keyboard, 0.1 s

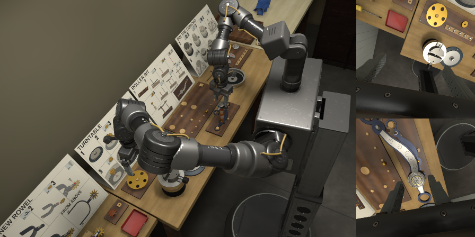R 83 1221 1167, 0 100 0, 78 0 -62, 48. L -282 1030 700, 0 100 0, 36 0 93, 110. Base. Camera 2261, -9 75 66, 99 12 0

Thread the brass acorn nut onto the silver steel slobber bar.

R> a2 r3 w4 q10 x18
